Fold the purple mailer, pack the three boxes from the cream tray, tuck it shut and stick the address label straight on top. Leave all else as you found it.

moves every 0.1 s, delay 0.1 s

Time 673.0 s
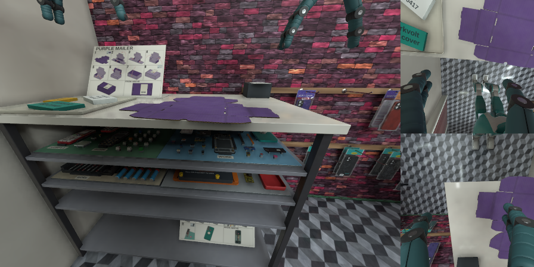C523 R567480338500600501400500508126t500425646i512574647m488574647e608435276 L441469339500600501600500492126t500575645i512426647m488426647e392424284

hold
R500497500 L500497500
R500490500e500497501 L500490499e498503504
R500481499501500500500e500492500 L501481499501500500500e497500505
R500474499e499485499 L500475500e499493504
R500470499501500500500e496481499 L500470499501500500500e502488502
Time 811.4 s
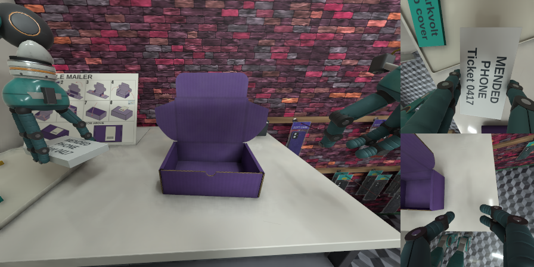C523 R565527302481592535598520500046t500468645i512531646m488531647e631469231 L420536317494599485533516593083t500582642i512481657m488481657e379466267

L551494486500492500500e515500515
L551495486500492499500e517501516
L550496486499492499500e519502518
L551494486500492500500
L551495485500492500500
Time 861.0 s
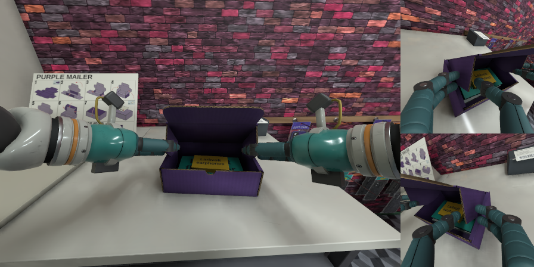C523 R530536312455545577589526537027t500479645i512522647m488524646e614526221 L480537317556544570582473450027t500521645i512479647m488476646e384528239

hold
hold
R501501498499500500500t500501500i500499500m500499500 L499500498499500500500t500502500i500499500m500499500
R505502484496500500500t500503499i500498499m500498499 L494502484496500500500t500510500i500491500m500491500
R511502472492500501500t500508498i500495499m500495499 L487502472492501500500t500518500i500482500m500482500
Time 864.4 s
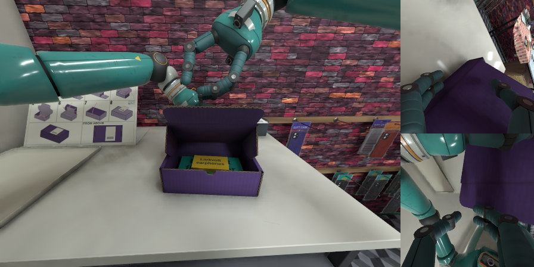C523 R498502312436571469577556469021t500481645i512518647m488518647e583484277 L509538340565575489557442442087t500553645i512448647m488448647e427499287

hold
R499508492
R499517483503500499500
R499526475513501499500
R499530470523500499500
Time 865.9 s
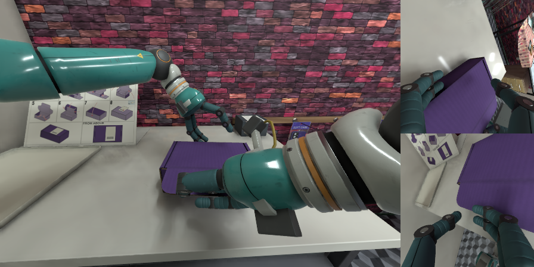C523 R497543289433556549574554539020t500481645i512517646m488518647e608519242 L510538339562578489564442449087t500553645i512448647m488448647e427498287

R499513501518497502500e493542452
R500512503518498501500i500504501e479556434
R500511505519500501500e467556426
R502507508516501500500e469540442
R502498510509501499500e481518475
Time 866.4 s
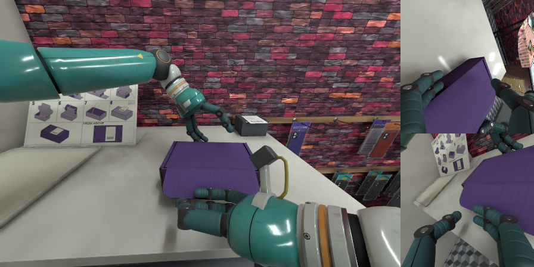C523 R497547290431537562572539557020t500481645i512517646m488518647e597542212 L510538339562578489564442449087t500553645i512448647m488448647e427498288

R502491511504501500500e489507495
R501486510504500500500m500501500e490505499
R501483511505500500500e489506500 Lm500503500
R501481514506500500500i500505501e488505502
R501481517505500499500m500505501e490503509 Lm500506500
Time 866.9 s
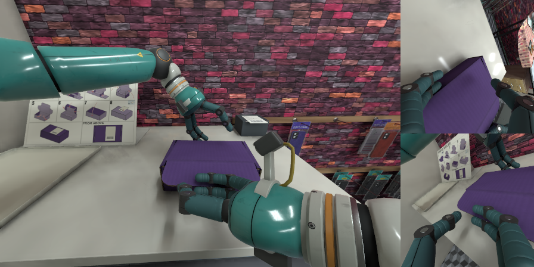C523 R497539293432532566573534559017t500481645i512517646m488513645e591546209 L510538340562578490564443448090t500553645i512448647m488443646e427498288

R501481521504500499500m500507502
R501486524i500506502m500509502 Lm500510501
R501490525m500508502 Lm500512501
R500495525i500507502 Lm500514502
R499499525m500504501 Lm500517502
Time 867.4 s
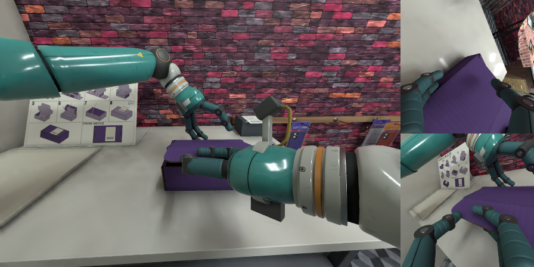C523 R498531301432529568573532560021t500480645i512516646m488520647e589546216 L509538341562578491563444447092t500553645i512448647m488438645e427497288

R500503525i500508502 Lm500519502
R500505523m500502500 Lm500522502
R498506519t500503500i500510503 Lm500525502
R498506515i500510502m500500499 Lm500528502
Rt500504499i500498499m500496499 Lm500528501
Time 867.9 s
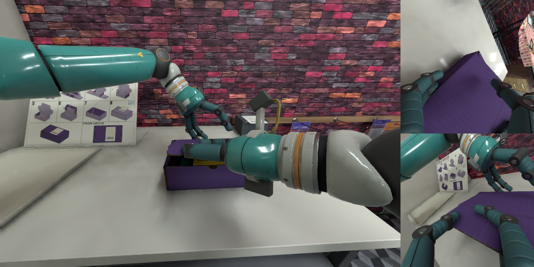C523 R499531306432528568573533559028t500477646i512523648m488521647e589545220 L509538341562578491563444446091t500553645i512448647m488441645e427497288

Rt500507497i500491497m500493498 Lm500527501
Rt500511496i500488496m500491497 Lm500528501
R500502503t500514495i500489496m500491497 L503503495501497500500m500529500
R502498496 L503505501512494501500m500529500
R504496486 L503505502517494501500
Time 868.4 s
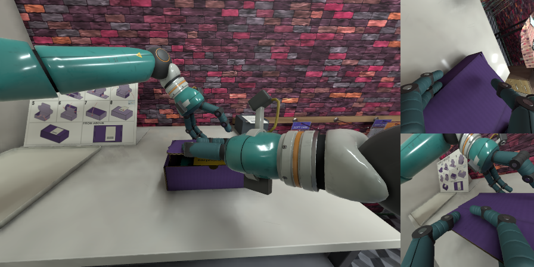C523 R499530305432528568573533560014t500481645i512510644m488513645e589544220 L509539342561579500566450444084t500553645i512448647m488455647e424498287

R505495476t500510497i500499500m500497499 L503502499515497500500e484510493
R506495470t500505498i500502501m500498500 L501503497511498501500m500496501
R506496468t500502500i500504502m500500501 L501503496510499501500m500482501
R504496477493498498500t500501500i500505502m500501501 L500502497509500502500m500480500
R501496493481496497500t500500501i500505502m500501501 L500502498506501502500
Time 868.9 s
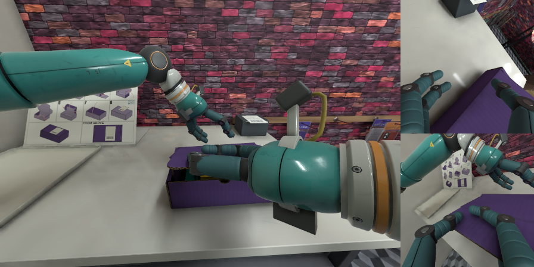C523 R501528292431531566573534559013t500484644i512512645m488514645e592545212 L510540342559578520568465435084t500553645i512448647m488455647e417502284

R499495505472495497500m500502500 L500503499503501502500m500493499
R499495509469495496500m500502500 L501504499503501503500
R499501507472496495500t500499500i500503500 L501503498503501503500m500498500
R498510503477498495500m500501501 L501502498504500503500
R498518501481500495500 L501502498505500504500
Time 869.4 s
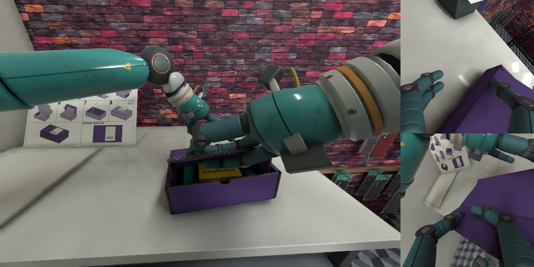C523 R501527293430559540571557541015t500483645i512514645m488517646e592537235 L510542341555580525569473433087t500553645i512448647m488448646e417501284

R498521501482500495500t500499500i500503501 L501502499505500505500
R497518501486500496500 L500503499503500504500
R497510501492499497500t500499501
R496505500i500503501
hold
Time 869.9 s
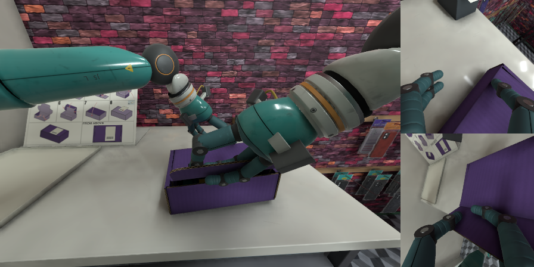C523 R501533294432567530574561529017t500483645i512515646m488518647e590536239 L510542340552581529570480431088t500554645i512448647m488448646e417501284

hold
L500498500
R496502500501498498500 L500494500
R496501503508499498500 L500494500498501499500t500500501
R496500505514500499500 L499497499496503497500
R496499507518501500500t500499500 L499499498495503496500
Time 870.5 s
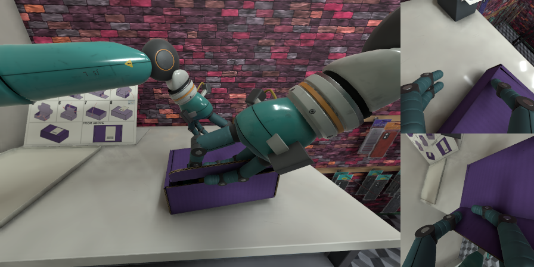C523 R501533294433565535574558533018t500482645i512516646m488518647e591537236 L511540340553581526569478431088t500553646i512448647m488448646e417500285

R496498507519501501500 L500500498495502496500
R497498507519502501500 L500500498495503496500t500500499
R497498507519502501500 L500501498495503496500
R497498507519502501500 L500500498495503496500
R497498507519502500500 L500500498495503497500
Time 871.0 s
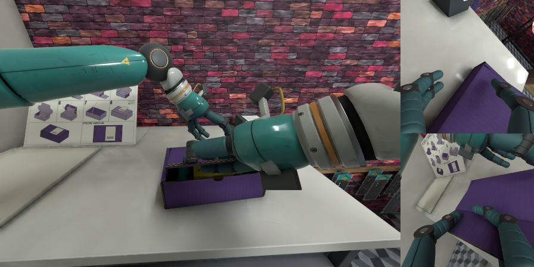C523 R499531298434548557575546549019t500481645i512517647m488517646e591542226 L511540339560579516563466430088t500553645i512448647m488448646e417501284

R498498508519502500500e494510478 L500500498495503497500
R498499507517502501500 L501500499495502496500
R499499504511501500500
hold
R500500501
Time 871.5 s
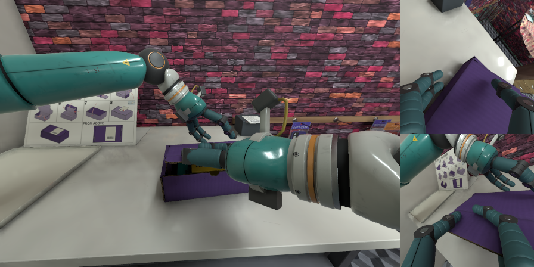C523 R499530301435530569576532557019t500481645i512517647m488517647e589545218 L511540338564576508558458431088t500553645i512448647m488448646e418502284

R500501501501501500500
hold
hold
Rt500491500 L500501500499501500500
Rt500486503
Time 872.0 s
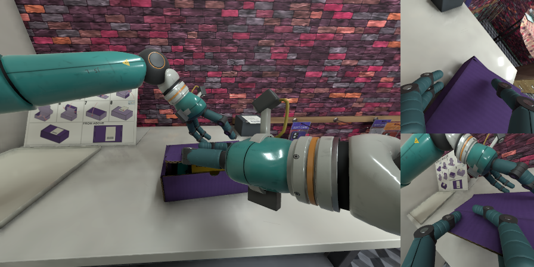C523 R499530301435530570576533556019t500481645i512517647m488517647e589545217 L511540338564576508558458431088t500553645i512448647m488448646e418502284

Rt500486502 L500500500500500500500
Rt500486501
Rt500486501
Rt500486500
Rt500486499
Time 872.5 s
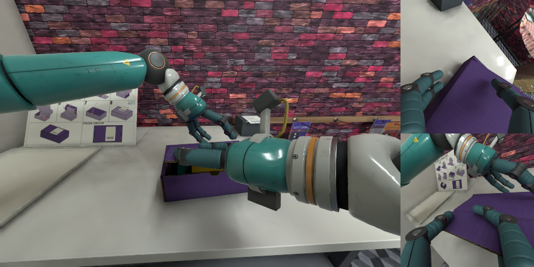C523 R499530302435530570576532556039t500461648i512517647m488516646e589545217 L511540337564576507558458430088t500553645i512448647m488448646e418502284

Rt500486499
hold
Rt500492499
R500500500t500494500
R500500500500500500500t500495500
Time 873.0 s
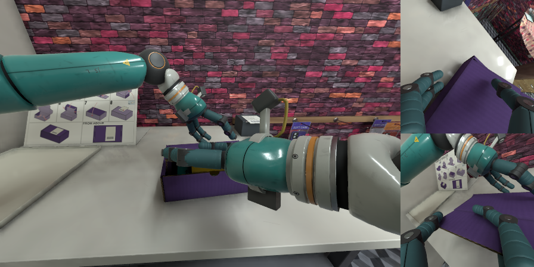C523 R499530301435530570576532557056t500444646i512517647m488516646e589545218 L511540337564576507558458430088t500553645i512448647m488448646e418502284

Rt500496500 L499500500500499500500
Rt500496500 L494501499501495501500
Rt500496500 L490501497502491501500
L488501496503489501500
L489501497503489501500
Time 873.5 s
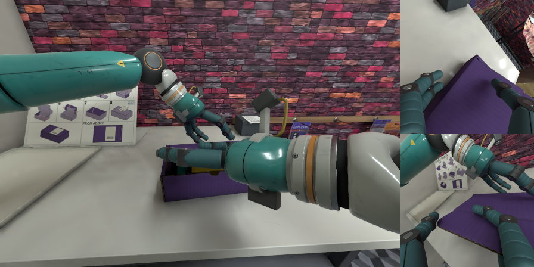C523 R499530301435530570576532557063t500437646i512517647m488516646e589545218 L508540337562577515565460435088t500553645i512448647m488448646e412503282

L494502497504491503500
R500499498 L500503496505495505500
R503497491e497505489
R505495482e494508479 L501500499501499501500
R507493477e496507476
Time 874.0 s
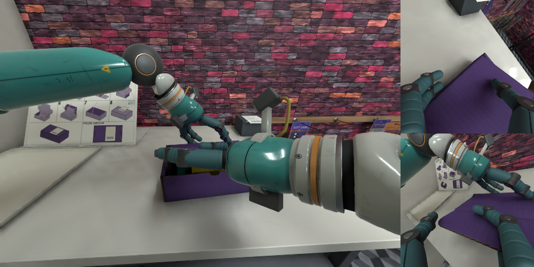C523 R499530299435530570576532557065t500436646i512517647m488517647e588547213 L506541336556578527573467441088t500553645i512448647m488448646e410503281

R507492477t500495499e496506476
R505494481e494505478
R503495486e488507479
R501494489t500497500e456516464
R503497489e423520449
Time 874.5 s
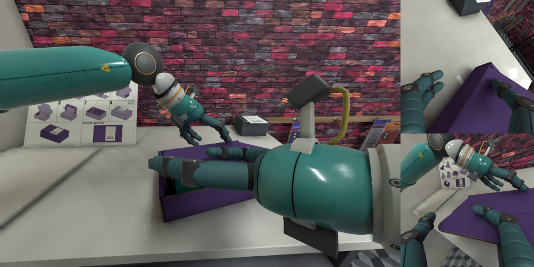C523 R502527289435531570576531557070t500431646i512518647m488518647e579551200 L506541336556578527574467441089t500554645i512448647m488448646e410502281

R503497492m500497499e437511460 Lt500499501
Re473502483
R501499500
hold
hold
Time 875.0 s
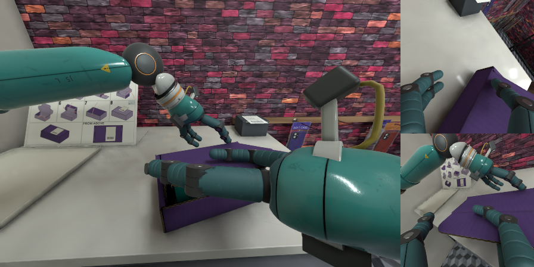C523 R503526287435531570576531557071t500430646i512517647m488517647e563554191 L506541336556578527574467441088t500553646i512448647m488448646e410503281

R499500503 L500500504494499502500
R498501507 L501501509487498505500
R498502511 L502501511484497506500
R497503513 L502501511485497506500
R497503514 L502500511485496505500
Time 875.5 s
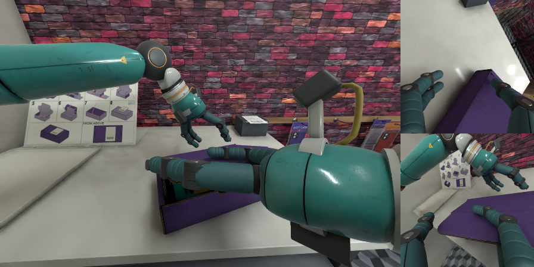C523 R502527290435531570576531557070t500430646i512517647m488516646e562555195 L506542339550586514578462450088t500553646i512448647m488448646e420498286

R497503516m500502501 L502500511485496505500
R497503517e495501512 L502503510486495507500
R497503516e495501512 L502505509488494508500
R497503516e497500512 L502508507492492510500
R497503516e498499513 L502510505495491512500
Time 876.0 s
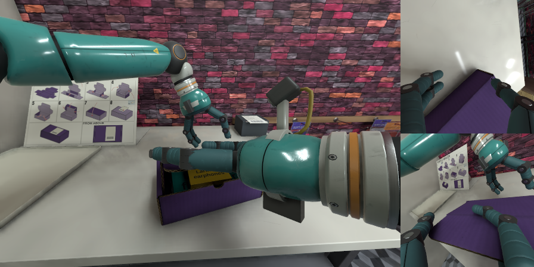C523 R500528298436531570576531556069t500430646i512517647m488515646e560554202 L507543343539592495587462468088t500553646i512448647m488448646e437491290

R497503516e498499513 L503511504496491513500
R497504515e498499512 L503512504496491512500
R498502511e499499507 L502507503498494508500
hold
hold
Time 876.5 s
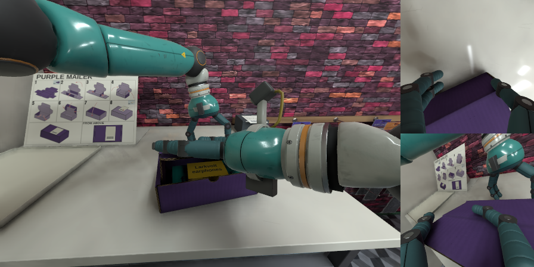C523 R499529304436531570576531556069t500430646i512516647m488515646e559554207 L508548345522597494596478482088t500553646i512448647m488448646e449487290

hold
hold
hold
R496500503500501501500
R493500506500503501500
